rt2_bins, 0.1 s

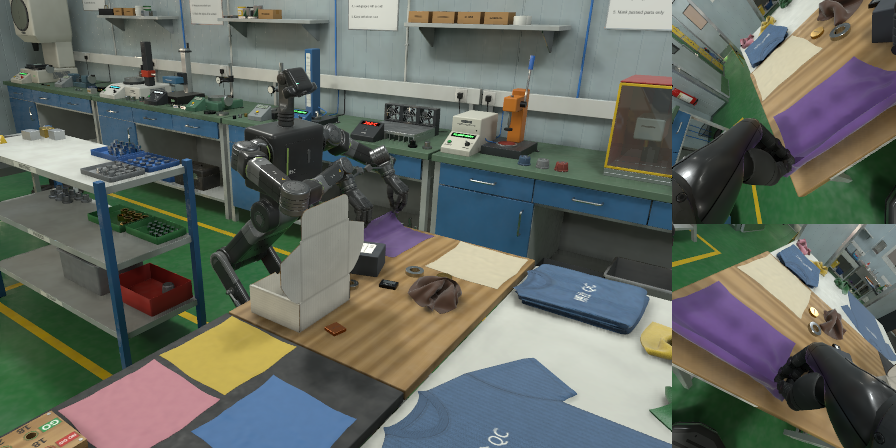R 376 28 899, -7 0 -100, 100 3 -7, 0, tips 16 49 121, 23 56 126, 3 55 125, -13 50 122, -28 51 109. L 371 249 900, -7 0 -100, -100 -3 7, 0, tips 12 -43 124, 21 -48 125, 1 -51 126, -13 -47 122, -28 -49 109. Base. Camera 1576 -1503 1659, -61 70 -36, 75 66 1

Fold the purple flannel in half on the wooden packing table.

0 129 128 129 128 128 128 255 128 128 128 128 128 128 128 128 128 128 128 128 128 128 128 129 128 129 128 128 128 255 128 128 128 128 128 128 128 128 128 128 128 128 128 128 128 128 128 128
